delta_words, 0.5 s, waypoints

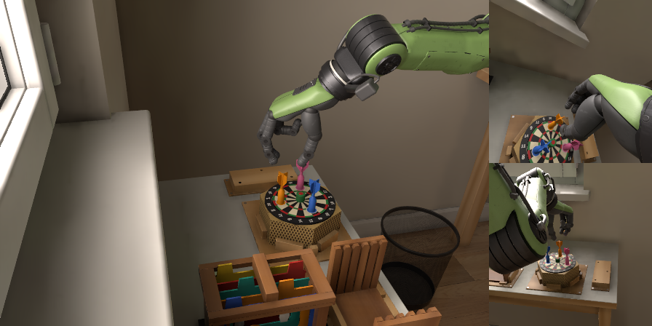R 80 388 643, -3 100 -2, -97 -2 26, 31, tips 15 23 124, 24 69 125, 6 69 125, -10 40 66. Base. Camera 1295, 1 53 85, 100 -2 0

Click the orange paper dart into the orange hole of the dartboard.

R right 51 up 51 away 38 tipnear 2 cw 16 close 1t500500500i500500500m500500500r500500500 B500500500
